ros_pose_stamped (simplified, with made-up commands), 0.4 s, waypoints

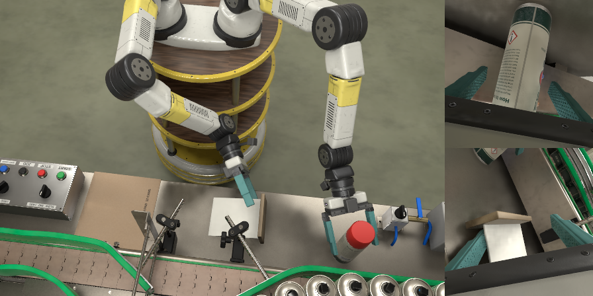R 666 244 72, 84 48 -24, 36 -19 91, 110. L 777 537 113, 83 30 -47, -34 94 0, 110. Camera 1149 209 1240, -49 -6 -87, -12 99 0
right_pose: {position: {x: 0.6660, y: 0.2445, z: 0.0721}, orientation: {x: 0.509, y: 0.599, z: 0.581, w: 0.211}}
right_gripper: {position: 0.1100}
left_pose: {position: {x: 0.7767, y: 0.5374, z: 0.1130}, orientation: {x: -0.150, y: 0.843, z: 0.088, w: 0.509}}
left_gripper: {position: 0.1100}

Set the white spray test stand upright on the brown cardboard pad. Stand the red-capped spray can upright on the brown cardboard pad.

right_pose: {position: {x: 0.6677, y: 0.2447, z: 0.0730}, orientation: {x: 0.509, y: 0.599, z: 0.581, w: 0.211}}
right_gripper: {position: 0.0700}
left_pose: {position: {x: 0.7785, y: 0.5381, z: 0.1133}, orientation: {x: -0.154, y: 0.843, z: 0.090, w: 0.508}}
left_gripper: {position: 0.0700}
